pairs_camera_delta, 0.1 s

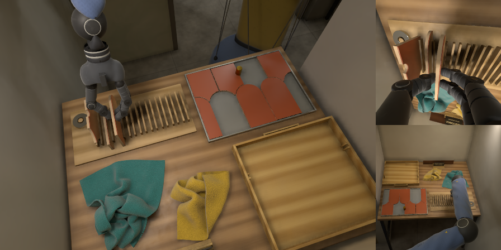R -227 -37 713, 0 76 65, 95 -20 23, 4, tips 0 -13 176, 15 13 178, -15 12 178. Base. Camera 711, -3 -43 -90

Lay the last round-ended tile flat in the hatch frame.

position x=-1 y=-1 z=-1 rotation rx=-0.1 ry=-0.1 rz=+0.0 grip=-4 thumb thumb_x=+0 thumb_y=+19 thumb_z=-9 index index_x=+0 index_y=-16 index_z=-7 middle middle_x=+0 middle_y=-14 middle_z=-6 | base forward=+0 left=+0 turn_left=+0.0
